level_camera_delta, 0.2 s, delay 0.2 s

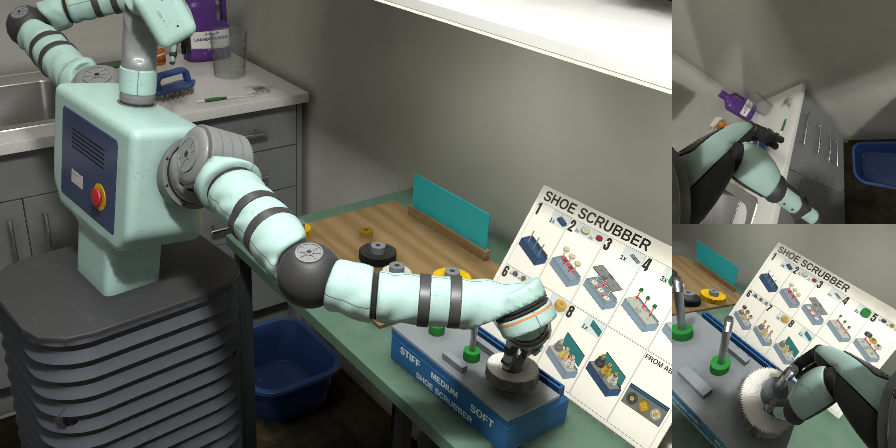R 292 735 1009, -19 95 23, 78 1 62, 14, tips 13 21 104, 14 58 105, 5 37 52. L -369 518 1929, 0 100 0, -19 0 -98, 81, tips 13 10 103, 18 -89 104, 3 -90 105. Base. Camera 862, 1 45 89, 100 -2 0

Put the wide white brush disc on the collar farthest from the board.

R499504500500500500486t501519494i502480494m500500500 L500500501 B500500500
